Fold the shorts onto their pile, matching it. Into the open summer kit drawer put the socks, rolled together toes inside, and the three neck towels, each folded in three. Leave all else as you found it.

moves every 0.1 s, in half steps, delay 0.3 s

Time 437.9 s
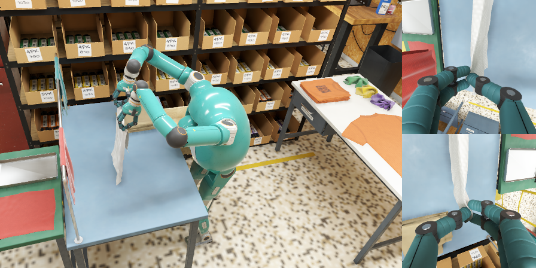C541 R421774619466593489411464471000t500494642i512507645m488506644e447738698 L436774573466593489589536529000t500505642i512494644m488494644e500742523

R537454487 L537452487499500504500e538458490
R537452487499500502500 L537452487499500504500e536464491
R537448487499500504500 L537450487499500504500e536468491
R528466489 L528466489e526476495
R512484495499500502500 L514482495e515486498
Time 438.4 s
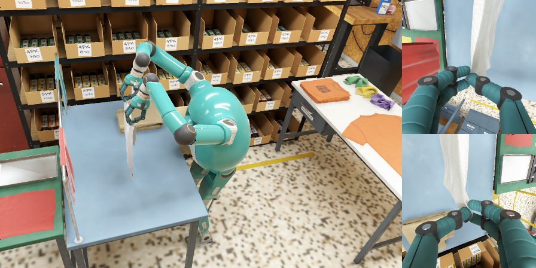C541 R431760616463592488413461471000t500494642i512507645m488506644e450731693 L446760569462592488587540529000t500505642i512494644m488494644e509734520

hold
R498500501
hold
hold
hold
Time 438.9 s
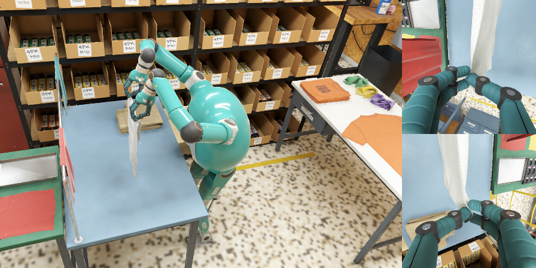C541 R434756614461591488413460471000t500494642i512507645m488506644e452728692 L450756568462591488587540529000t500505642i512494644m488494644e513730519

E500498
E502481
E506451
E510419
E513399
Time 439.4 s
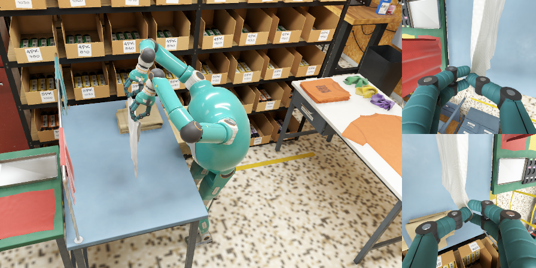C541 R435756614461591488413459471000t500494642i512507645m488506644e452728692 L450756568462591488587540529000t500505642i512494644m488494644e513730519

E513399
E510420
hold
hold
hold
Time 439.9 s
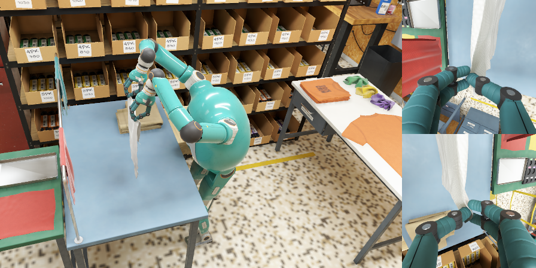C541 R435756614461591488413459471000t500494642i512507645m488506644e452728692 L450756568462591488587540529000t500505642i512494644m488494644e513730519

hold
hold
hold
hold
hold
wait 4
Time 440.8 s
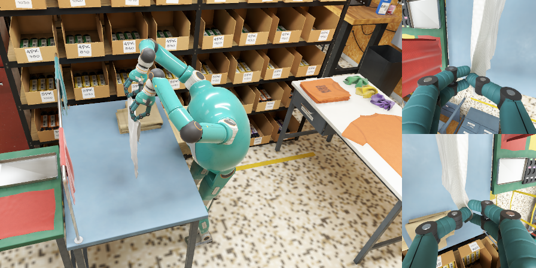C541 R435756614461591488413459471000t500494642i512507645m488506644e452728692 L450756568462591488587540529000t500505642i512494644m488494644e513731519

hold
hold
hold
hold
hold
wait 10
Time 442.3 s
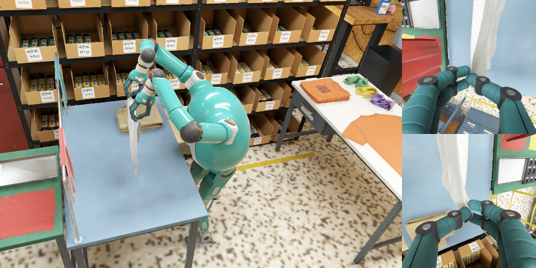C541 R435756614461591488413459471000t500494642i512507645m488506644e452728692 L450756568462591488587540529000t500505642i512494644m488494644e513731519

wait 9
E500508
E500531
E500564
E500595
E500614
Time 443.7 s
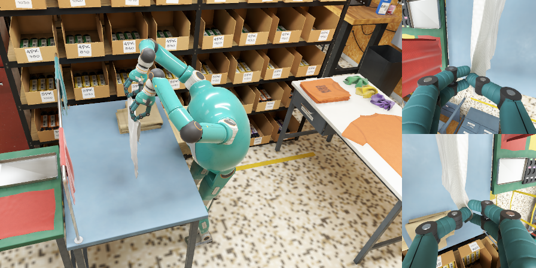C541 R435756614461591488413459471000t500494642i512507645m488506644e452728692 L450756568462591488587540529000t500505642i512494644m488494644e513731519

E500615
E500597
E500564
hold
hold
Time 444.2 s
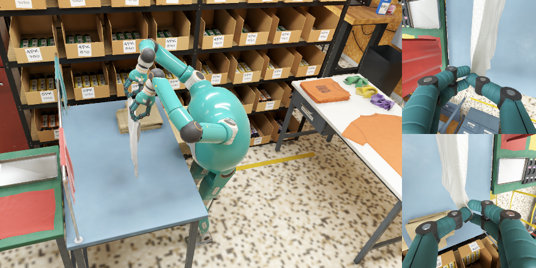C541 R435756614461591488413459471000t500494642i512507645m488506644e452728692 L450756568462591488587540529000t500505642i512494644m488494644e513731519

hold
hold
hold
hold
hold
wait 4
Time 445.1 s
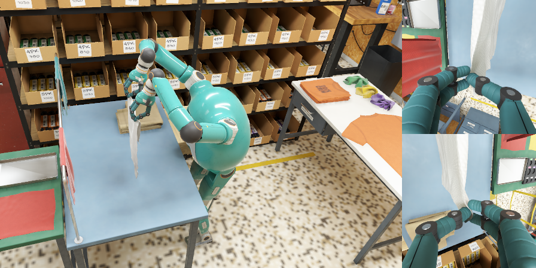C541 R435756614461591488413459471000t500494642i512507645m488506644e452728692 L450756568462591488587540529000t500505642i512494644m488494644e513731519

R500492500499500502500 L500492500499500502500
R502482501 L500482500499500504500
R503476499499500504500 L502476501499500504500
R503478499499500504500 L502478501
R501480498499500504500 L500478500499500504500
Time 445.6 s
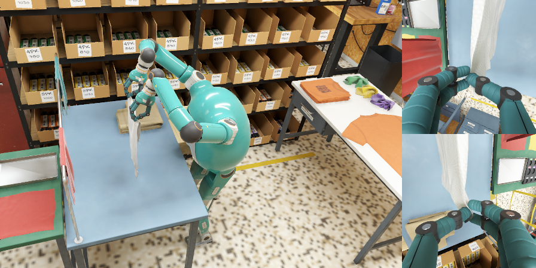C541 R435755614461591488413459471000t500494642i512507645m488506644e452727691 L450755568461591487587541528000t500505642i512494644m488494644e513730519

R501480498 L500480500e511482506
R500486500499500502500 L500488500
hold
hold
hold
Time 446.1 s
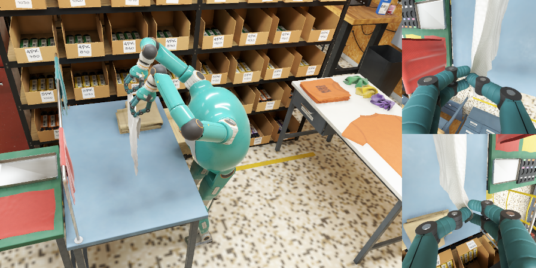C541 R435749614459590487414456472000t500494642i512507645m488506644e453725691 L450749568458590487585544528000t500505642i512494644m488494644e514727521

hold
B500500498
B499500493
B499499486
B498499478
B497499471
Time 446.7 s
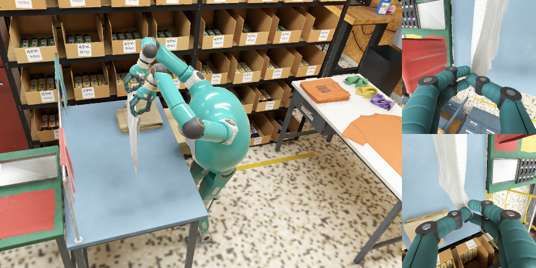C541 R435749614458590487415456472000t500494642i512507645m488506644e453725691 L450749568458590487585544528000t500505642i512494644m488494644e514727521

B497499464
B496498458
B495498451
B495498445
B495498440
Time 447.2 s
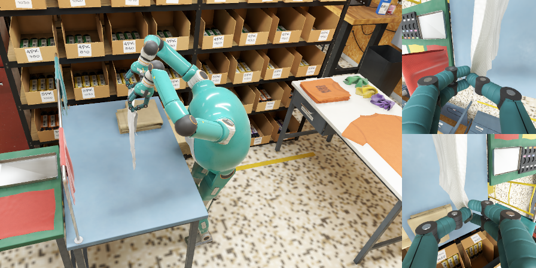C541 R435749627457590491412456481000t500494642i512507645m488506644e463725703 L445749580457590491588544519000t500505642i512494644m488494644e502727527

B494498436
B494497431
Lm500515493 B493497426
B493497423
Li500515493 B493497421
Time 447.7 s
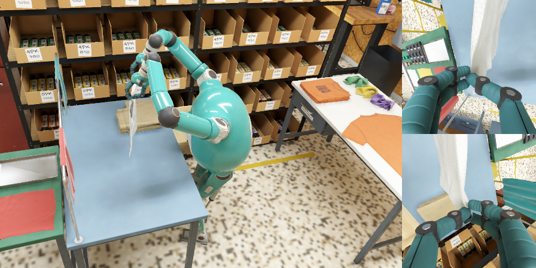C541 R439749654456590501410456501000t500494642i512507645m488506644e484725722 L439749605456590501590544499000t500505642i512494644m488494644e482727542

B492497419
R500500498 B492498417
B492498415
L501498497501500502500m500515492 B492497415
B492497416
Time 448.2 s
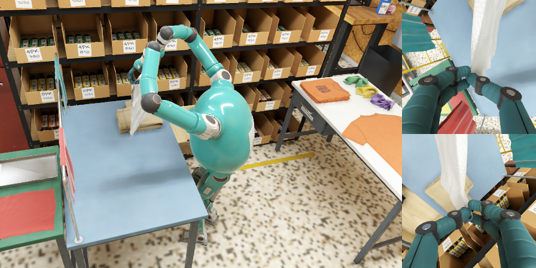C541 R454749687458590514414456527000t500494642i512507645m488506644e518725739 L439749641459590513586544473000t500505642i512495644m488495645e462727567

Lt500482490 B493497417
L500500500 B493497418
B493497420
Lm500516492 B492497422
Lt500482489 B493497426
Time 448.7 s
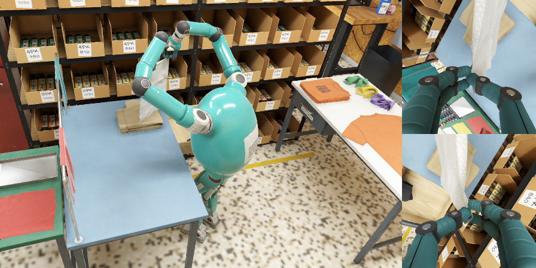C541 R480749715464590526427456553000t500494642i512507645m488506644e557725745 L452749676464590526573544447000t500505642i512495644m488495645e451726599

B494498430
Li500515492 B494498435
B494498440
B495498445
Li500515493 B496498451
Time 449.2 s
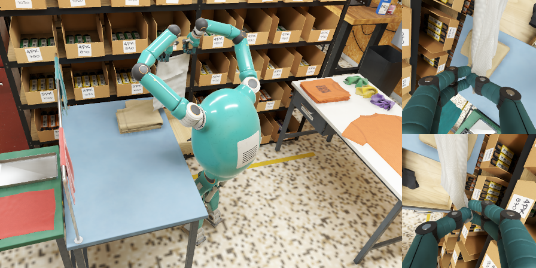C541 R510749733473590535445456571000t500494642i512507645m488506644e591725741 L472748703473590535555544429000t500505642i512495644m488495645e449726629

B496498457
B496498464
B497499470
B498499477
B499499484
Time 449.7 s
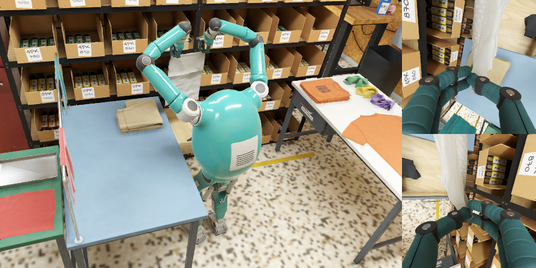C541 R532749740480590539459456580000t500494642i512507645m488506644e612725733 L489749718480590539541544420000t500505642i512496644m488495645e452727648

B500500492
hold
hold
hold
hold
